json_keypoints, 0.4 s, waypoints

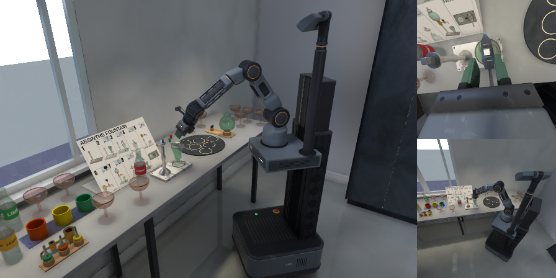R 597 -19 213, 40 -41 -82, -72 -69 -1, 31. Base. Camera 712 1426 811, -17 -90 -40, -98 19 -2
{"arm": {"points": [549.0, 30.3, 311.0, 615.5, -1.1, 212.8, 578.4, -36.7, 212.5]}, "base": [0.0, 0.0, 0.000]}

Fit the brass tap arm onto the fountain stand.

{"arm": {"points": [549.6, 30.3, 311.0, 616.1, -1.2, 212.8, 579.0, -36.7, 212.5]}, "base": [0.0, 0.0, 0.014]}
